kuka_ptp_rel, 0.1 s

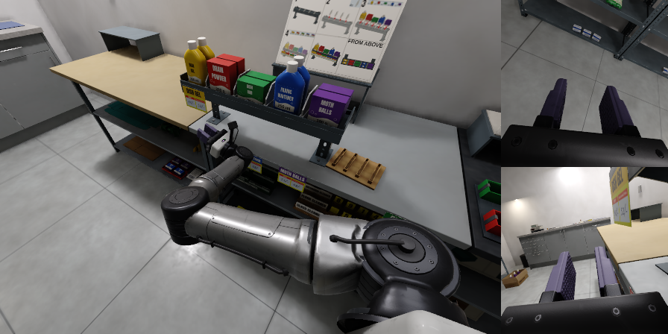R joints 76 -2 109 91 37 -89 -108, 572 -589 902, 92 -19 34, -19 -98 -3, 28. L joints 52 117 -105 118 8 -68 -34, 131 759 803, 6 89 -46, 99 1 13, 44. Torso joints 199. Base. Head -69 46. Camera 190 -75 1350, 25 -65 -72, -93 -36 0

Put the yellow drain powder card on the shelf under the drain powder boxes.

R: PTP_REL {A1 -1.84, A2 0.28, A3 1.28, A4 -2.69, A5 1.41, A6 0.49, A7 -2.25}
L: PTP_REL {A1 0.01, A2 0.00, A3 0.11, A4 -0.02, A5 0.08, A6 0.00, A7 -0.09}
